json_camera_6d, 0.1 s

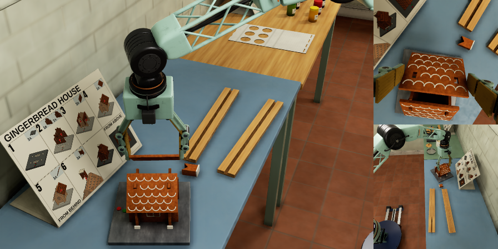R -89 78 1301, 2 71 70, 100 -2 -1, 136. Base. Camera 993, -1 -81 -58
{"arm": {"position": [-0.089, 0.078, 1.301], "rotation": [-0.007, -0.703, 0.711, 1.000, -0.017, -0.006], "gripper": 0.136}, "base": [0.000, 0.000, 0.000]}

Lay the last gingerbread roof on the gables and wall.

{"arm": {"position": [-0.092, 0.091, 1.300], "rotation": [-0.003, -0.702, 0.713, 1.000, -0.002, 0.003], "gripper": 0.134}, "base": [0.000, 0.000, 0.000]}
